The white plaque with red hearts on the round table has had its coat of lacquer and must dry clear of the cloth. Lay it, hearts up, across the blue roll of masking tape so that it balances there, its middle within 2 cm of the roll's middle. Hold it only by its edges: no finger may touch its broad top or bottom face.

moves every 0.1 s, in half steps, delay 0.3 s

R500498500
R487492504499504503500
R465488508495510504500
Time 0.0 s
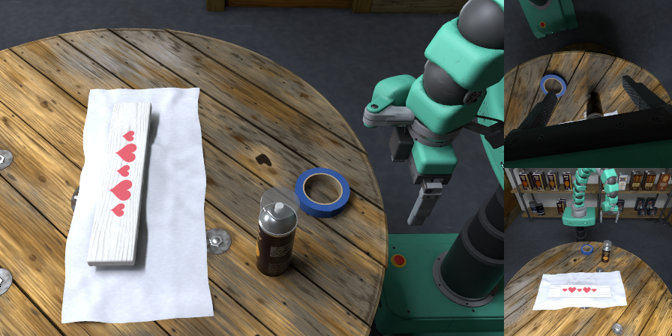C550 R560664374500600500503500400110e608575403

R439484514492518507500
R417486517489522510500
R404490523487526513500
R396498524487528513500
R392502523486530515500
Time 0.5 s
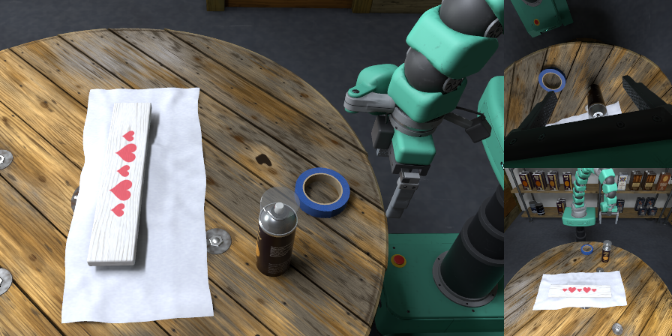C550 R550661376496600496494496400110e604575406

R390508524487530517500
R393516527486530515500
R393522527486530515500
R392524525487530517500
R394532525487530517500
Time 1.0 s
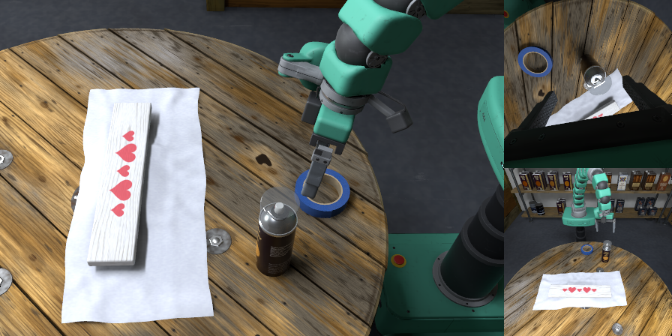C550 R523662382483598487470483406110e589580413

R397538526486530515500
R399538525485530518500
R403544524487530517500
R403544524487530517500
R404552523486530515500
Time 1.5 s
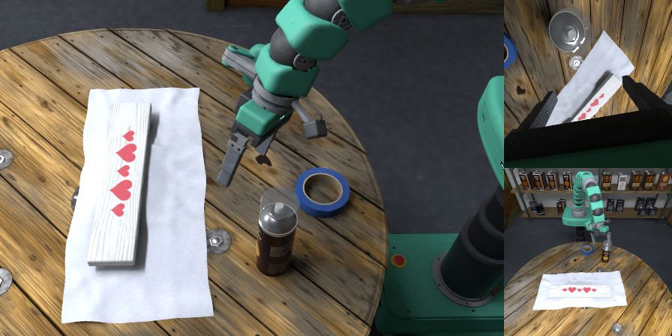C550 R492672390467592482447466422110e570594419

R406554523487530517500
R409556524487530517500
R413558523487530517500
R419558523487528517500
R430554517488524515500
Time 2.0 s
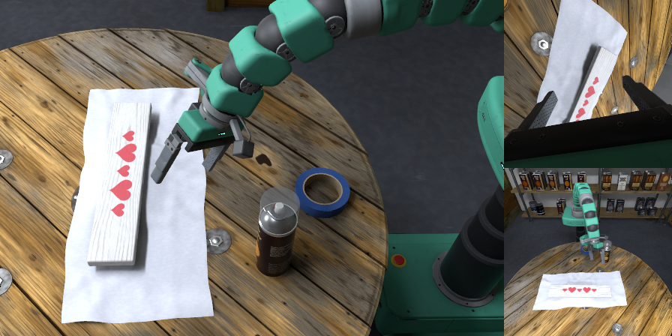C550 R469684395453586482435452441110e558608422

R443544513490520514500
R459538509493516511500
R477520506496510508500
R491508503497506505500
hold
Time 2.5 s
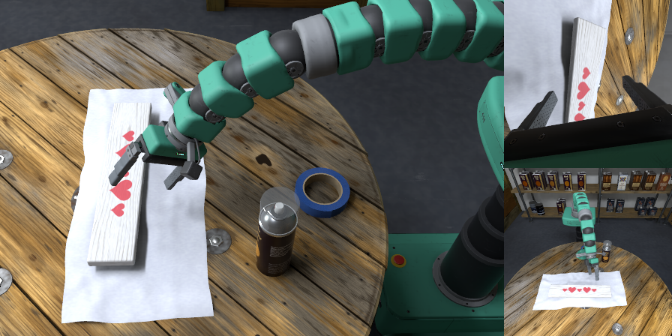C550 R450698400440579486430440462110e546627423

hold
hold
hold
hold
R504496499
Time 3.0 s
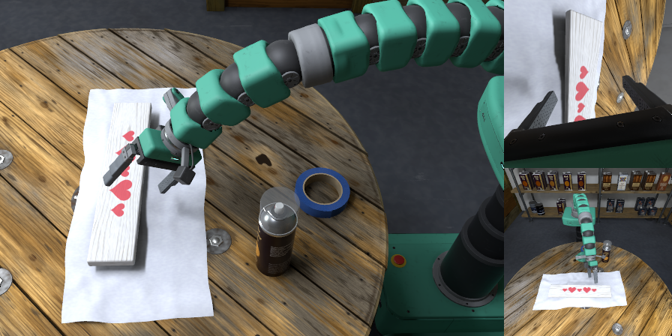C550 R448700401438577487430437465110e545631423

hold
hold
hold
R503516484
R500534468499498498500
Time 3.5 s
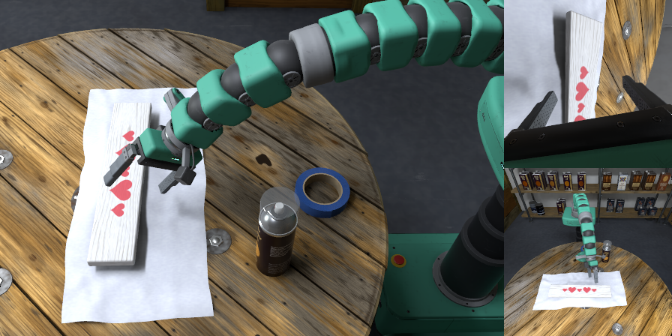C550 R448700401438577487430437465110e545630423

R483544461
R465538470500500500500
R460526480
R462510494
R470498499497504505500
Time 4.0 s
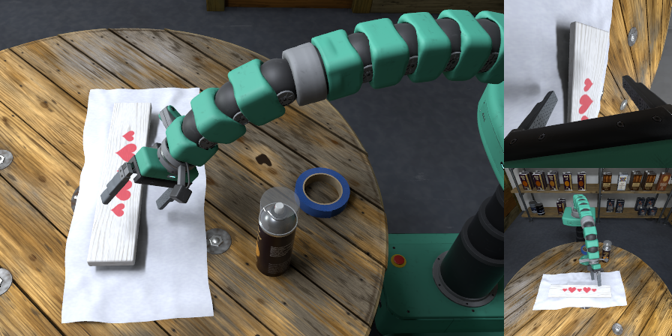C550 R445708395439578486429439465110e543637419

R475494500492508507500
R477488501485514511500
R474488504479518513500
R472488505475520515500
R467488509473522515500
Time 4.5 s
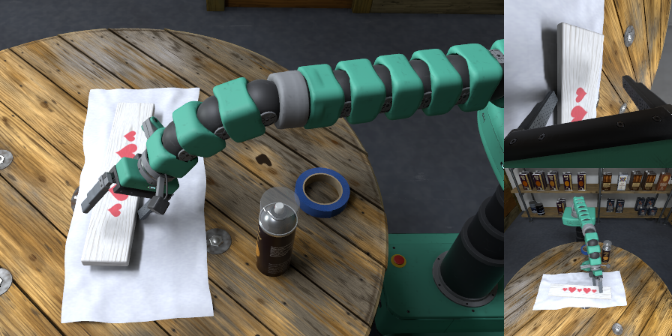C550 R436710393436575486429435472110e537655417

R466486511472522518500
R468488511472522516500
R468488513472522516500
R469492515472520516500
R470492518472518516500
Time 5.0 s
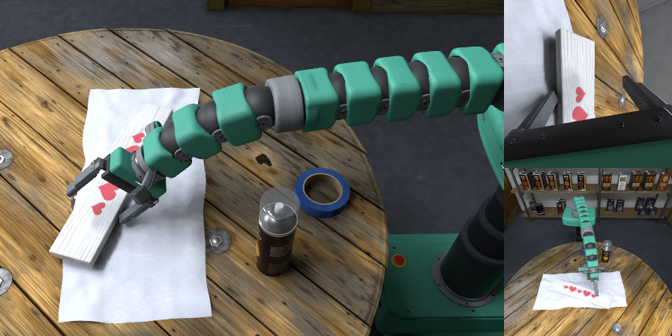C550 R429708395425564483435424500110e537657419

R476494516475514513500
R481492513480512511500
R487494511486508509500
R501494508491504505500
R517490513e509450508
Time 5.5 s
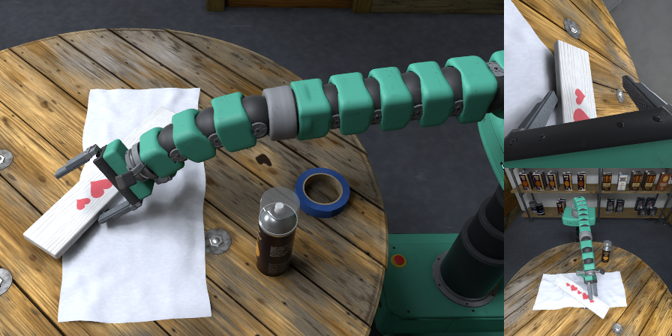C550 R421707399415550481447421529110e536665421

R531482517498500501500e515428514
R539484529496500493500
R543486540489500485500
R546490550484500476500
R549496558480498471500
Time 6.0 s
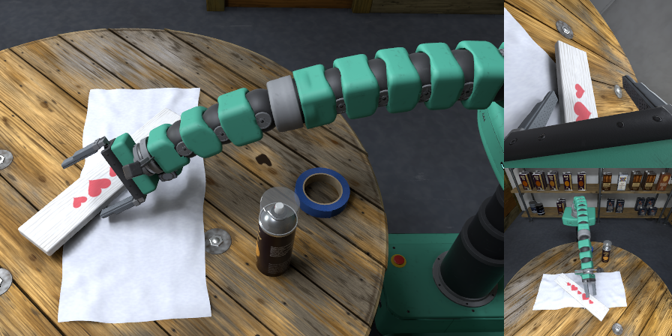C550 R425705404414547481449422536110e538654425

R544496557479498469500
R541498560477498468500
R540500556477496468500
R540500563477496468500
R538502563477498470500
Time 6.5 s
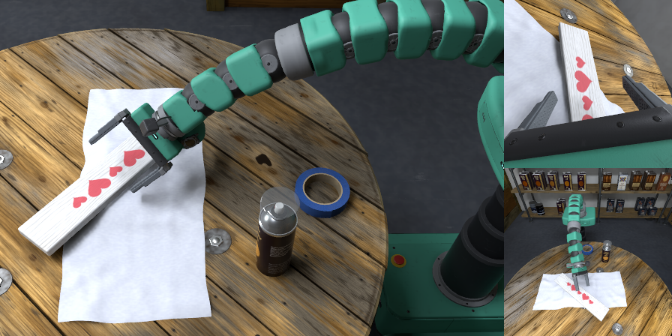C550 R435704417424560473436440547110e540641439

R534504565477498470500
R532506563477496470500
R528506565477498470500
R524510559480498471500
R518506555482498477500
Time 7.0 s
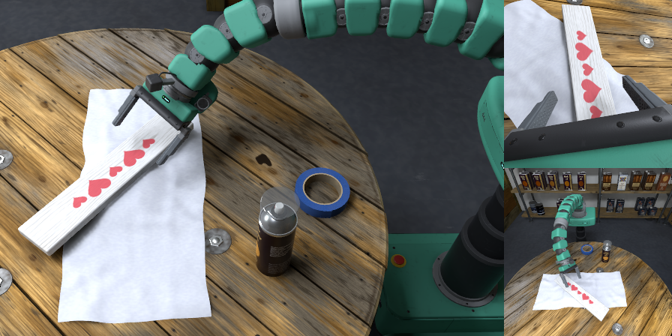C550 R445705433443571459423470556110e540638457

R515510544485498482500
R509504535489498487500e490576552
R509504520493498492500e493558536
R507502508e497530518
Re499514504
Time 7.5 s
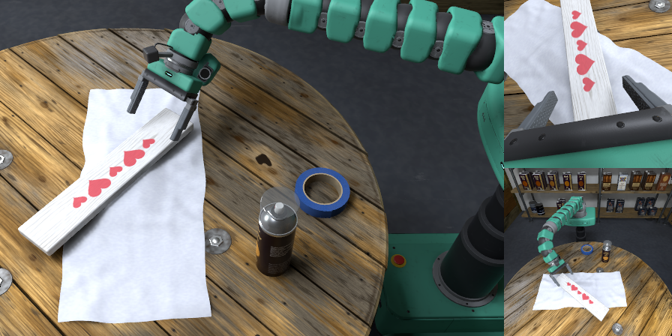C550 R450708447459575447419496558110e537651472

hold
hold
hold
R505514503501502497500
R506530504504502494500
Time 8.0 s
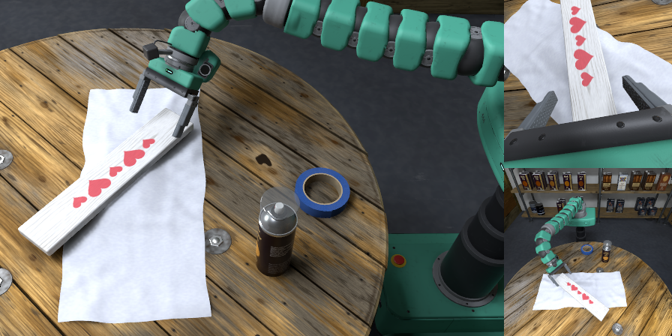C550 R450708449461574445418499558110e536659477

R504534505
R501532504
R504526501
R503518501
R501506502
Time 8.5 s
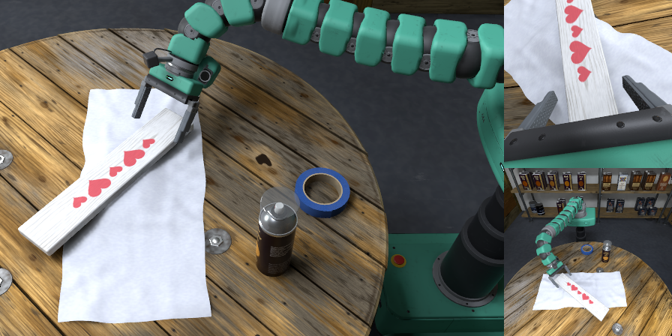C550 R451714449462576447419500558110e536662477

hold
hold
hold
R502496499500500500460
R502496499500500500460
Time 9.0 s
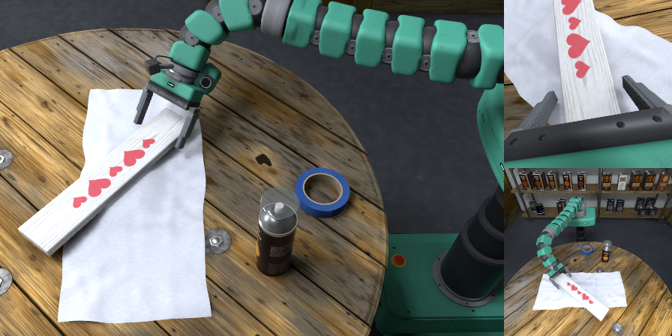C550 R451718450463576447419501558110e535664477

R500496500500500500460
R500498500500500500490
R503498501500502500490
R506498500502506499490e508456480
R516496497502508499500e512442466
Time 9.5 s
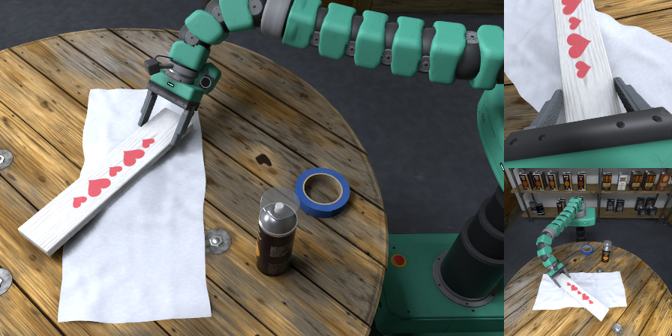C550 R451718449463576447419501558084e535664477

R530496490502510499500e523436456
R537496485500510500500
R540496480501512497500
R540496482501514497500
R539496483501510497500
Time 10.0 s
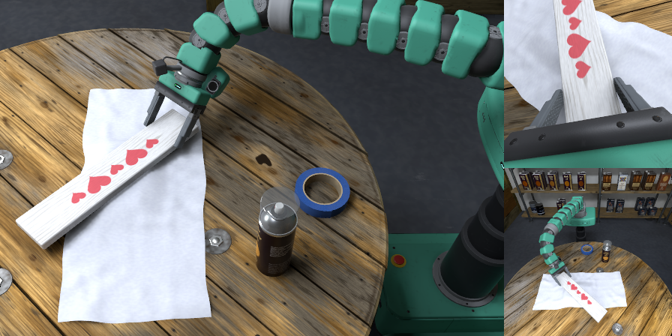C550 R455718448456576451425500566084e540649469

R534496487501506496500
R524496490501506497500
R520498491500506500500
R513496494
hold
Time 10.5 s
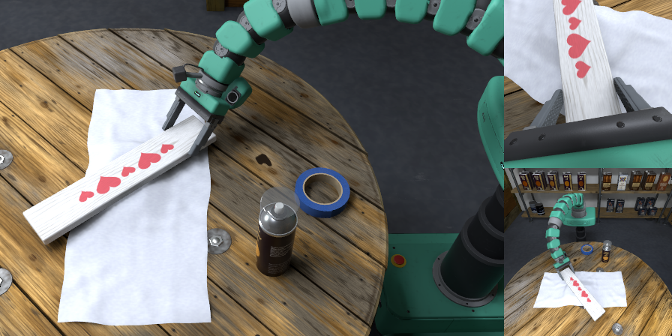C550 R463718445451576457434500575084e547637467

hold
hold
hold
hold
R502496499499500498526
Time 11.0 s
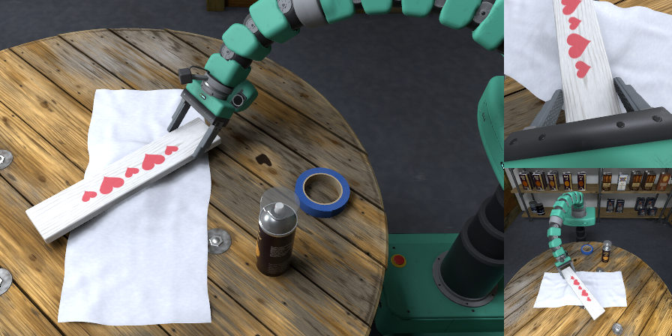C550 R465718444450576458436500577084e549635467

hold
hold
hold
R494490496
R482478485501500502500
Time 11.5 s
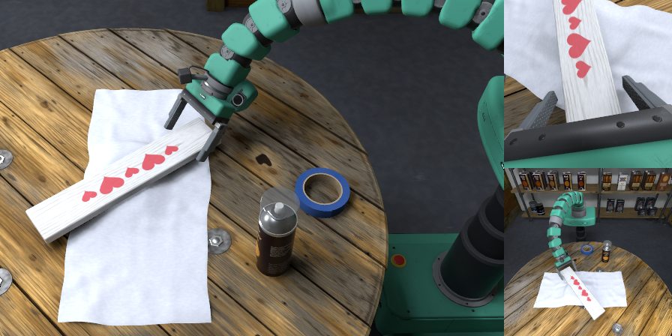C550 R465718444451576458436501577110e548635467

R467472471
R449472456499500503500
R436478447
R434490442499500503500
R436492447
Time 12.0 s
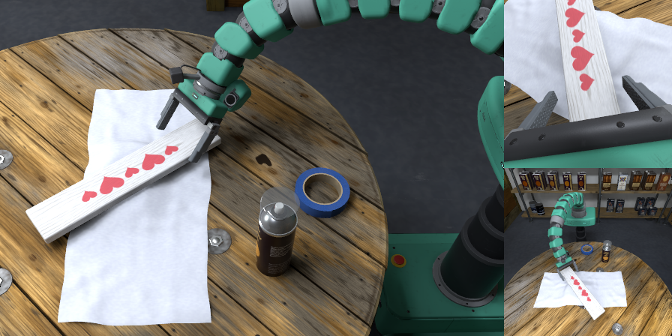C550 R460714440451576458436500576110e546635464

R447500454497500505500
R465498470
R485500486
hold
hold
